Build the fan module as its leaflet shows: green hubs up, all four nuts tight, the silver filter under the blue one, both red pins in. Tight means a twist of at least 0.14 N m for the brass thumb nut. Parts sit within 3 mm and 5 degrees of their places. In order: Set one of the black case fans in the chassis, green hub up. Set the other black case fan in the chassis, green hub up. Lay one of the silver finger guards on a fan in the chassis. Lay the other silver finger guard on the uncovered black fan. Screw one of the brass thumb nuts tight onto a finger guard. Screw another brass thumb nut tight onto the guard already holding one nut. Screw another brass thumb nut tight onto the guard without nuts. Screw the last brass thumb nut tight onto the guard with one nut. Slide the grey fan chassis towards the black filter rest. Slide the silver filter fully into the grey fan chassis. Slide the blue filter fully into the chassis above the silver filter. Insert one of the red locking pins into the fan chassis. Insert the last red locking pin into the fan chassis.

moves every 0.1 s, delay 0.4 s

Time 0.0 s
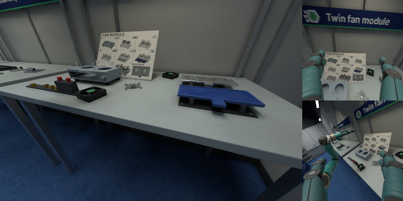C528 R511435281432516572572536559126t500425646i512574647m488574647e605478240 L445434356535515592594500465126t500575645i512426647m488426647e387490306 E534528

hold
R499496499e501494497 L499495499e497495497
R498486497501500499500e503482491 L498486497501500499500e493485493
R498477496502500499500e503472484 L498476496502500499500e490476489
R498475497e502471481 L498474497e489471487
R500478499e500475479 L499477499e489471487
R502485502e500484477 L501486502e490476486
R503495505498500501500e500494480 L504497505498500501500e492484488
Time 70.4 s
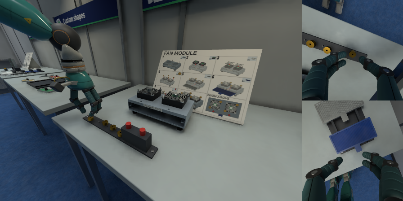C525 R607514238521596518560502420047t500467645i512531646m488531646e618452157 L441551332500600500404500527030t500524646i512477646m488477646e386454301 E532525

L500505500500500500500
L500502500
hold
hold
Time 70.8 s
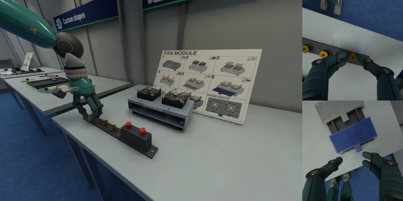C525 R607514238521596518560502420047t500467645i512531646m488531646e618452157 L441556332500600500405500530030t500524646i512477646m488477646e387455302 E532525

Lt500494500i500505500m500505500
hold
Lt500494500m500505500
Lt500494500i500505500m500505500
Lt500494500i500505500m500505500
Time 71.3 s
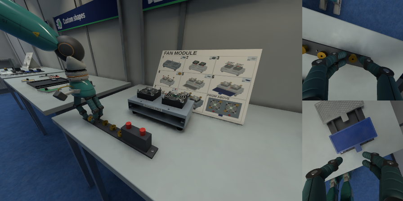C525 R607514238521596518560502420047t500467645i512531646m488531646e618452157 L441557332500600500405500530030t500524646i512477646m488477646e387456303 E532525

Lt500494499i500505500m500505500
Lt500499499i500502500m500505500
Lt500498499m500501500
Lt500494498i500504499m500503499
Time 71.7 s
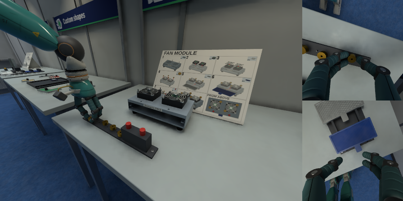C525 R607514238521596518560502420047t500467645i512531646m488531646e618452157 L441557332500600500405500530016t500516646i512483646m488483647e387456303 E532525

Lt500489496i500507497m500505497
L500498500t500491497
L500494500
L501489500
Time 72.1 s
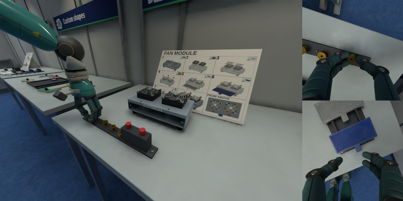C525 R607514238521596518560502420047t500467645i512531646m488531646e618452157 L441557332500600500405500530012t500515646i512485647m488485647e387456303 E532525

L503486501
L509480504502499499500m500505499
L519473509506496498500
L528469512509494497500
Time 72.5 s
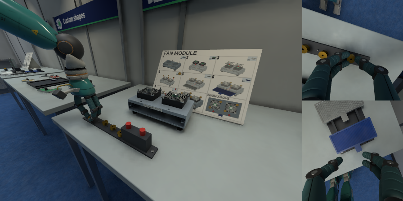C525 R607514238521596518560502420047t500467645i512531646m488531646e618452157 L441555332500600500405500530010t500513645i512485646m488486646e387455302 E532525

L534470514512492497500
L538474515510490497500
L541476517505489497500e524500520
L542478519499489498500t500492497i500507498m500506498
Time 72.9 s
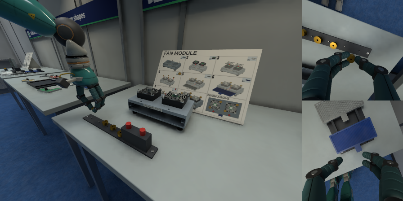C525 R607514238521596518560502420047t500467645i512531646m488531646e618452157 L447545335502600506404500526010t500513645i512485646m488486646e386453301 E532525

L542480521493489500500t500491497
L542485520489491501500m500507498
L542488519489493501500i500508497
L535494516492495501500
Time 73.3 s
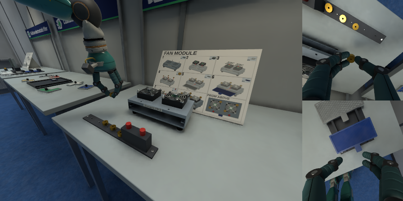C525 R607514238521596518560502420047t500467645i512531646m488531646e618452157 L463534342504598517401502512010t500513645i512485646m488486647e393453307 E532525

L523501511496498501500
L512505505
L505504502500500500500
hold
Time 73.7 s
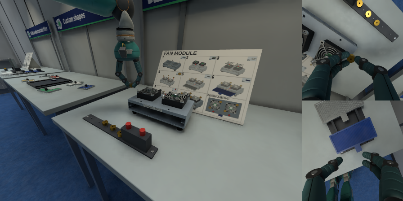C525 R607515238521596518560502420047t500467645i512531646m488531646e618452157 L482528350501600502400501499010t500512646i512485647m488486647e412456318 E532525

hold
L500500500
hold
hold
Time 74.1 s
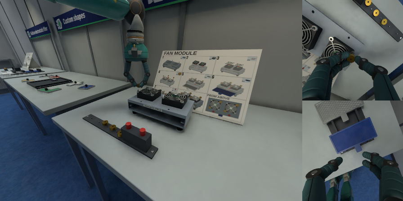C525 R607514238521596518560502420047t500467645i512531646m488531646e618452157 L487529353500600500400500498010t500512646i512485646m488486647e420458321 E532525

hold
L499500500500497500500
L498502499500493500500
L497503499500491500500
L497503499500490500500
L497503499500493500500
L499504499500497500500
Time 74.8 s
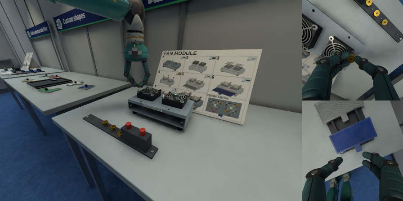C525 R607514238521596518560502420047t500467645i512531646m488531646e618452157 L486529352500600500400500493010t500512646i512485646m488486647e419458321 E532525

L500504500
L500505500
L500505500
L500505500t500491496m500507497
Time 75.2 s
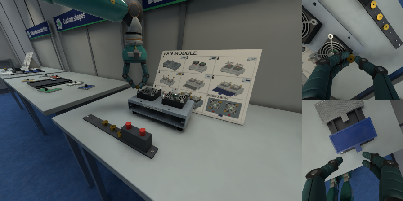C525 R607514238521596518560502420047t500467645i512531646m488531646e618452157 L485531352500600500402500483010t500512646i512485646m488486647e419459321 E532525

L499504500
L499502500m500508497
Lt500490496i500509497
Lm500509497
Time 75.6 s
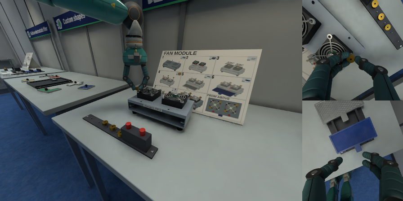C525 R607515238521596518560502420047t500467645i512531646m488531646e618452157 L485533352500600500402500483010t500512646i512485646m488486647e419459321 E532525

hold
L499501500500504500500
L499501501500511500500
L499501501500525500500
L500501502500542501500e502499500
L500501502500552501500
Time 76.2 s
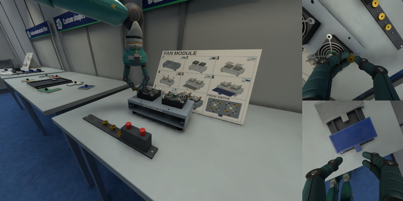C525 R607515238521596518560502420047t500467645i512531646m488531646e618452157 L485533352500600500401500483009t500512645i512485646m488486646e419460321 E532525

L501501502500555501500
L501502502500555501500t500493497i500507498m500506498
L502501502500555501500t500492497
L502501501500556501500t500491496i500508497m500508497
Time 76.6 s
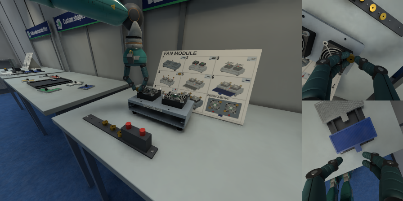C525 R607515238521596518560502420047t500467645i512531646m488531646e618452157 L485533353500600500402500520009t500512645i512485646m488486646e419460321 E532525

L502501501500556501500t500490496i500509497
L502501500500555500500e502500501
L502501500500555500500
L502501499500555500500
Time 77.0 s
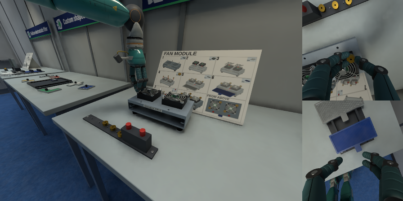C525 R607515238521596518560502420047t500467645i512531646m488531646e618453157 L486533353500600500448500585010t500512646i512485646m488486646e420461322 E532525

L502501499500556501500
L502501498500556501500
L502501498500555500500
L501501497500555500500e499499500
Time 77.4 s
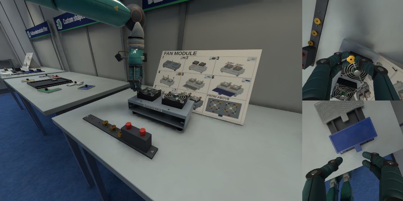C525 R607515238521596518560502420047t500467645i512531646m488531646e618453157 L487533353500600500529500596009t500512646i512485646m488486646e420462322 E532525

L501501497500556500500
L500501497500556500500
L500501497500555500500
L499501497500555500500
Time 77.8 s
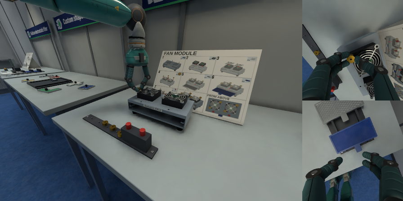C525 R607515238521596518560502420047t500467645i512531646m488531646e618452157 L487533353500600500590500543009t500512646i512485646m488486646e421463322 E532525

L499501497500556501500
L498501498500556501500e499499499
L498501498499555500500
L498501499499555500500
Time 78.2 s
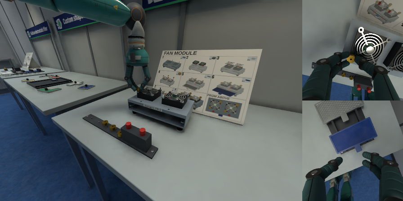C525 R607514238521596518560502420047t500467645i512531646m488531646e618452157 L487533352500600500593500462009t500512646i512485646m488486646e420463322 E532525

L498501499500555501500
L497501499500556501500
L497501500500556501500
L498501501500555501500e499499500
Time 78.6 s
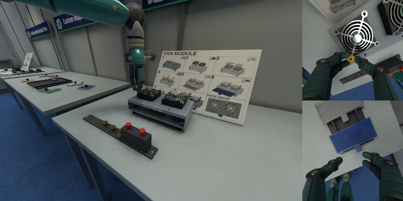C525 R607515238521596518560502420047t500467645i512531646m488531646e618453157 L487533351500600500534500406009t500512646i512485646m488486646e419463321 E532525

L498501501500555501500
L498501501499543500500
L499501500499521500500
L499501500
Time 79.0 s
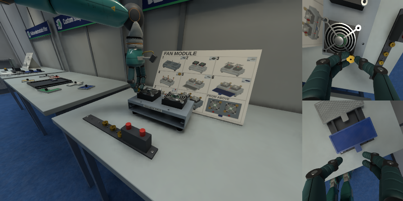C525 R607515238521596518560502420047t500467645i512531646m488531646e618453157 L486534351500600500453500412009t500512645i512485646m488486646e418464321 E532525

hold
hold
L499501500500498500500t500495498i500505498m500504498
L499501499500496500500t500501500i500501500m500501500
